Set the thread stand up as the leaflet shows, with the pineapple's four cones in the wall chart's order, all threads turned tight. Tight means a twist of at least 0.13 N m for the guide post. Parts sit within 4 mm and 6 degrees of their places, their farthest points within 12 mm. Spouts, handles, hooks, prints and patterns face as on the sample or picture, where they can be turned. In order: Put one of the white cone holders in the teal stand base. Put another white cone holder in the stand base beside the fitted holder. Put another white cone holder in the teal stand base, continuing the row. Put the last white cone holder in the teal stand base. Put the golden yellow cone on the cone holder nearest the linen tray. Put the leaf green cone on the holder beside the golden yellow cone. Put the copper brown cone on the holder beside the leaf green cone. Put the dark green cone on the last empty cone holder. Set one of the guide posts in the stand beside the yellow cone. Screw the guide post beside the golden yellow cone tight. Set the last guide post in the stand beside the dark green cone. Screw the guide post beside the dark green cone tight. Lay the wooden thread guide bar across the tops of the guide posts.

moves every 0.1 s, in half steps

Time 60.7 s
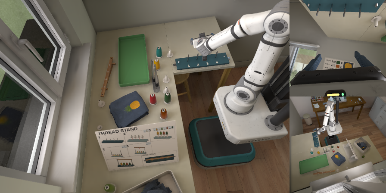C558 R565711478515549586403525503110e603613386

R500500500500500500460
R494494492500500506460
R481484481499502514460
R459476462495504526460
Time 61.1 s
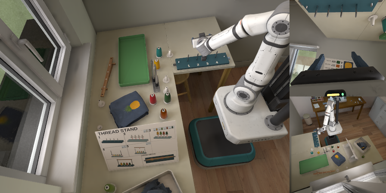C558 R563709475513550585402519504085e605613384

R432478445492506540460
R410484435490508550464
R399490432486510557500
R395496432480512559500
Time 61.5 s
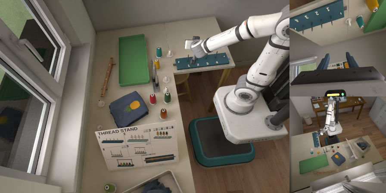C558 R545706462499559581402484510049e610613381

R395500432476514561500
R393504432472516561500
R395504434468520559500
R397502434464522555500
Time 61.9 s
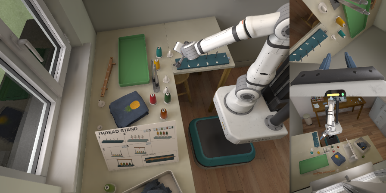C558 R524706449482570569418450528044e608613381

R397502434462524553500
R397502432458526550500
R397502432456528546500
R397502432453530540500
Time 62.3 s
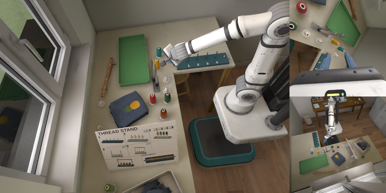C558 R504707435469579553445440558044e601613383

R397502430451530536500
R397502430449532532500
R397502428449534526500
R397502430451536520500
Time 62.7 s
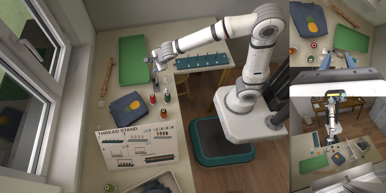C558 R483707420462587532473456586044e590615385

R397504430451534516500
R399504430452534512500
R401508430456534508500
R408514435462530503500
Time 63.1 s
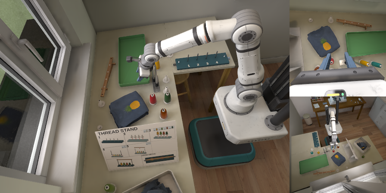C558 R463708406462591514498484599044e574619386

R418520445468526499500
R439522462476518499500
R461526477484512499500
R482520491490506500500
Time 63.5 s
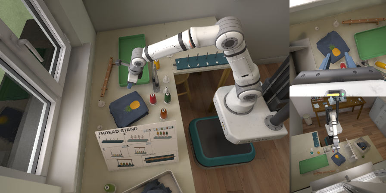C558 R452713399464593505510499599044e561625387

hold
hold
hold
hold
R500500500 B501500500
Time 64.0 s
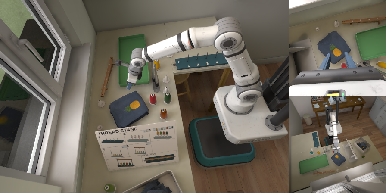C558 R452713399464593504510500599044e560626387

B507500499
B517500497
B528500495
B536500492
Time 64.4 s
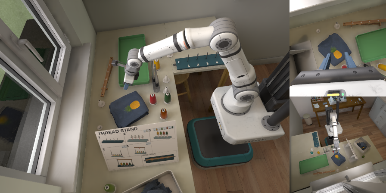C558 R445713398464593504510500599044e554626386

B540499489
B539499488
B534499490
B526498493
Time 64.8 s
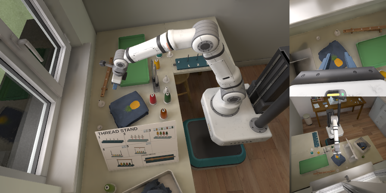C558 R430713400464593504513500599044e539626386

B515498496
hold
hold
hold
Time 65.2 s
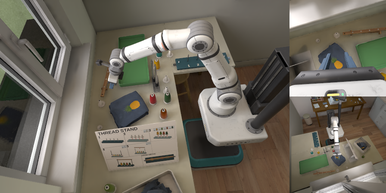C558 R427713401464593505514500599044e535626386

hold
R500502500 B500500500
R502508500e500510500
R500524500e500526500
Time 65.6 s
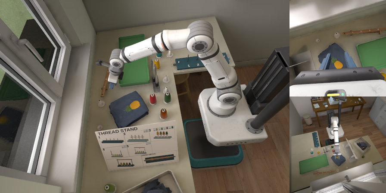C558 R427714401464593505514500599044e535626386

R500540500e500540500
R500552500e498546500
R500556500e496546500
R500550500e498544500
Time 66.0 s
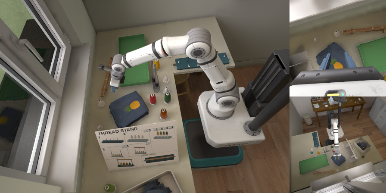C558 R427724401464593505514500599044e534635387

R500542500e500542500
R500538500e502542500
R500540500e502542500
R500542500e500544500
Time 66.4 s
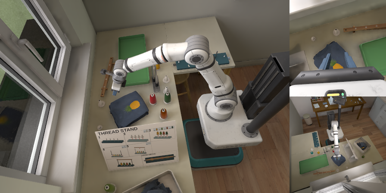C558 R427732401464593505514500599044e534643387

R502542500e500544500
R500536500e502544500
R500524500e504536500
hold
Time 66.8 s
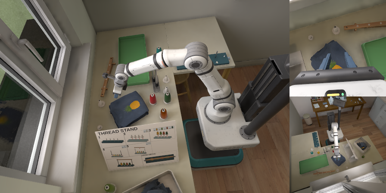C558 R427740401464593505514500599044e535652386

hold
hold
hold
hold
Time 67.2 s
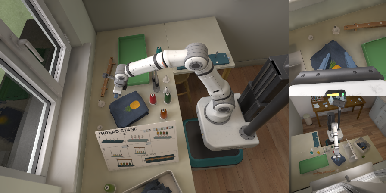C558 R427740401464593505514500599044e535652386

R486496503
R468494503
R440508506
R418526509
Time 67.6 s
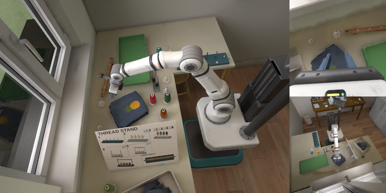C558 R419740402464593505514500599044e530655387

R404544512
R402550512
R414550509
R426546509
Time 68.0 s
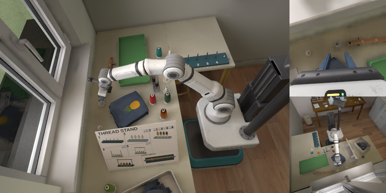C558 R400750404464593505514500599044e512670389

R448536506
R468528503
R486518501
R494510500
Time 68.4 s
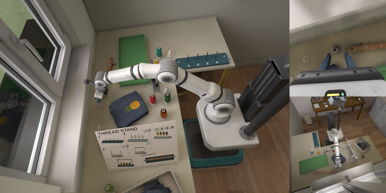C558 R394756405464593505514500599044e505678390

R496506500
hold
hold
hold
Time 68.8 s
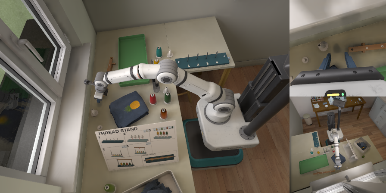C558 R394756405464593505514500599044e505679390

hold
hold
R491494484500494502500
R483488469500486504500
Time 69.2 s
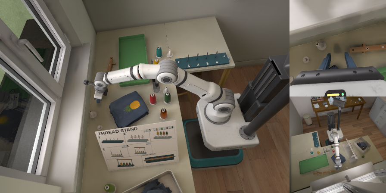C558 R393756403463593504511500599044e505679390

R470490451500478504500
R464498445500476506500
R466506449500478506500
R475508463500484506500
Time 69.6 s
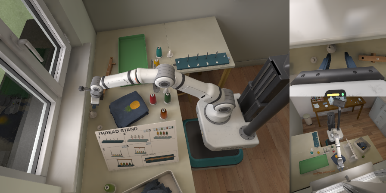C558 R386755393460591498495500600044e502682387

R485508479500490504500
R492508490
R496504496500498500500
hold
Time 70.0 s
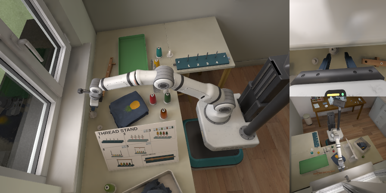C558 R384757391459591497492500600044e500684386

R500502500
hold
hold
hold
R498496494500502506500
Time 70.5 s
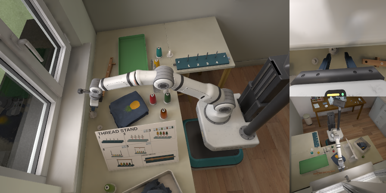C558 R384757391458591497492500600044e500685386

R495494486501506514500
R495494480501512520500
R493498478499514524500
R493502480499510522500
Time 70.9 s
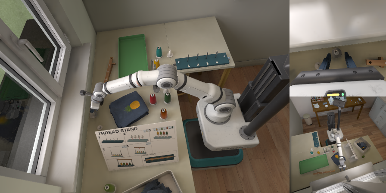C558 R383757387446584500500500600044e503679384

R493504486499506516500
R496502492500504510500
R498502496
R500502498500502502500
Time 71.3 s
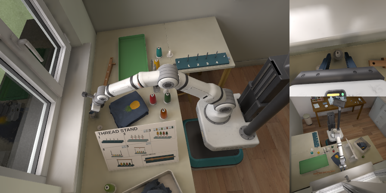C558 R382757386441581502502500600044e505678382

hold
hold
hold
R494516500
R486536501
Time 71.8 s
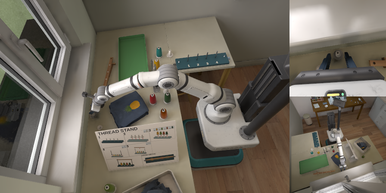C558 R382758386441580502503500600044e504678382

R480556499
R478562499
R482552501
R488538502
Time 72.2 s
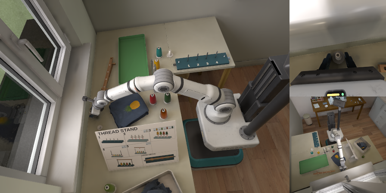C558 R378770385441581502503500600044e499686382

R494520502
R496512500
hold
R500504500
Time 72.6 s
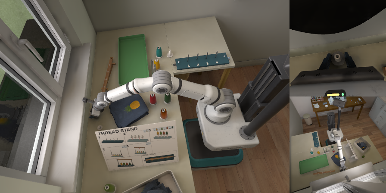C558 R377773386441581502503500600044e497688382

hold
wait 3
R500498500500500502474
hold
hold
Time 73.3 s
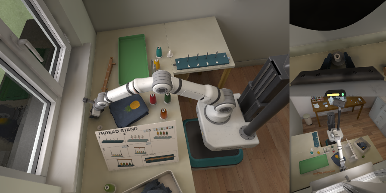C558 R377773386440580502503500600034e497688382

hold
hold
hold
R502492502
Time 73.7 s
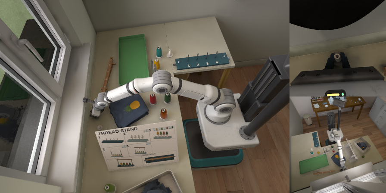C558 R377773386440580502503500600021e497688382

R506478508500500498496
R517454517500504498500
R529428525500510500500
R547414530500514500500
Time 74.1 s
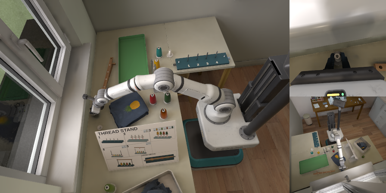C558 R380765389441580504506500600021e501682383

R565414534500518498500
R581426535500520498500
R595442532500522498500
R605460530500524498500
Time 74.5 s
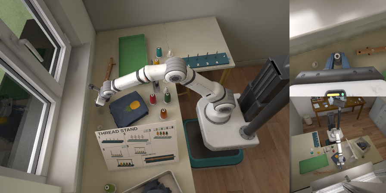C558 R395750395442581511519500598021e515666384

R611474526500526498500
R615486522500526498500
R619492518500526498500
R619496518500528498500
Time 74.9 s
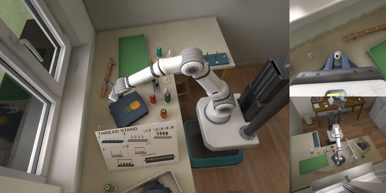C558 R418746400445581521536500593021e532654383

R619498518500528498500
R619500518500528498500
R619500518500528498500
R619500520500530498500
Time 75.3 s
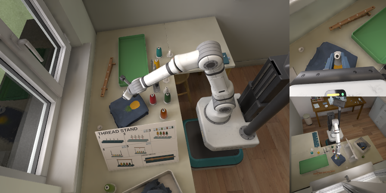C558 R442745404451581531553500584021e549646381

R619498522500530498500
R617498524500530500500
R617498530500530500500
R615500538500532498500
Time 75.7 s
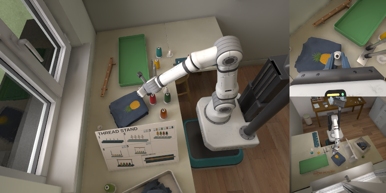C558 R466745408458581541570500572021e565641380

R612498548500532498500
R606498556500530498500
R603498566500530498500
R597498574500530498500
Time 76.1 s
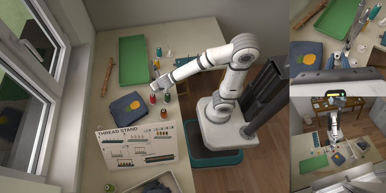C558 R488744419468582548583500556021e580640380

R591498581502530500500
R585498587502530500500
R579498591502530500500
R576498593500530498500
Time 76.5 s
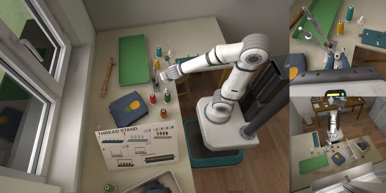C558 R505744436478581554593500538021e587640378

R576498595500530498500
R576496595502528498500
R576496595502526500500
R576498595502526500500
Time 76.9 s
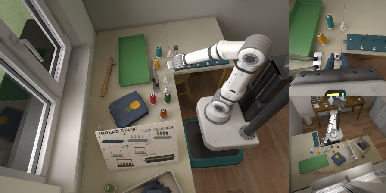C558 R520743455489581557598500519021e587640377

R578498595502526500500
R576498595502524498500
R578502593502524498500
R573506587502522498500
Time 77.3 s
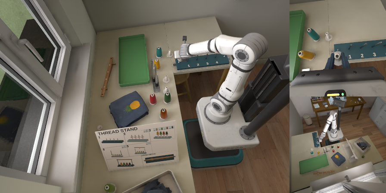C558 R536743474499581559600500502021e582640380

R569512575502518500500
R554516558502514500500
R539520537500510500500
R523518519500506500500
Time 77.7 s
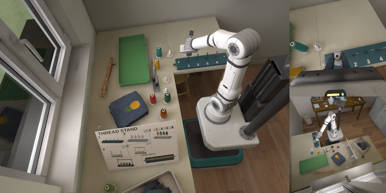C558 R547747485505581559600500492021e579640387

R514512507
R506508502500502498500
R502506500
hold
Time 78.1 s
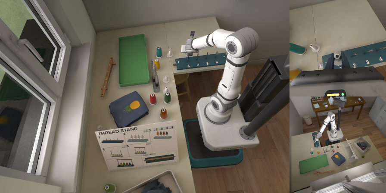C558 R549749486507581559599499490021e578640389

hold
hold
R502510498502500500500
R502520498502500498500
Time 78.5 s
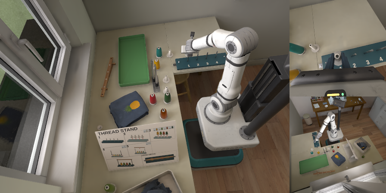C558 R549750486507580559599499490021e578640390

R502534498
R500542500
R500552500
R500558500
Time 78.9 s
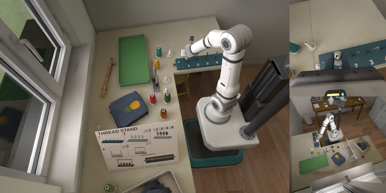C558 R549759486507580559599498490021e575641396

R500554500
R500546498
R500532498
R500522500
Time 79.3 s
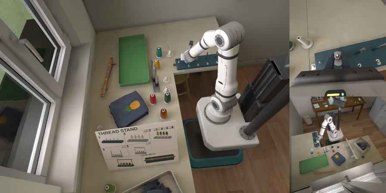C558 R549768486507580559599498490021e570644404

R500512500
hold
hold
R500500500
hold
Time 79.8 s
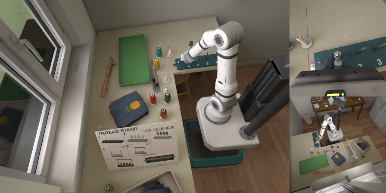C558 R549768486507580559599498490021e570644405

hold
hold
R500500500500500500523
hold
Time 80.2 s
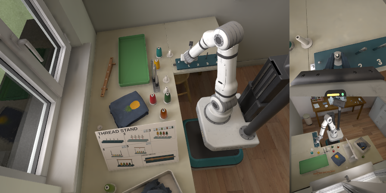C558 R549768486507580559599498490025e570644405

hold
hold
hold
hold
R500498500
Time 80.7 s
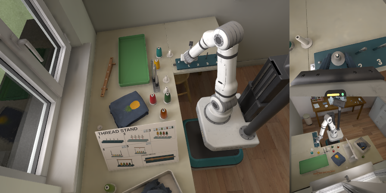C558 R549768486507580559599498490044e570644405

R500486496
R498468488
R493452474498490498500
R485444463494480496500
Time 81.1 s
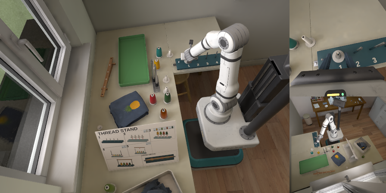C558 R548761483506581559600497494044e573642398

R472452449490466492500
R458468438486452489500
R451484434483444487500
R452492436484442489500
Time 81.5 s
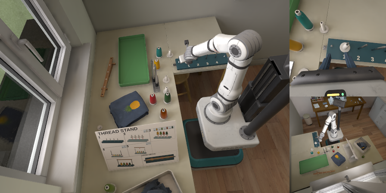C558 R540755470494586551596491527044e580640385

R454496436484440489500
R453498434486436489500
R451498434486434489500
R453500434486434491500
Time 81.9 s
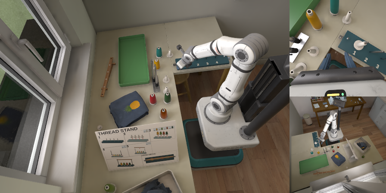C558 R531754457481591537574489566044e583640379

R452500436488434490500
R453500434488434492500
R453502434490432492500
R455502434490432494500
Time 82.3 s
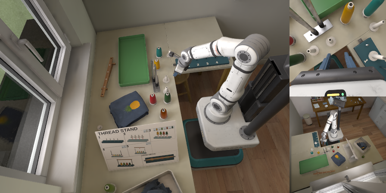C558 R522754444473594519536492593044e584640378

R453502432490432496500
R453504430490432498500
R453508432490436498500
R458512436492442498500
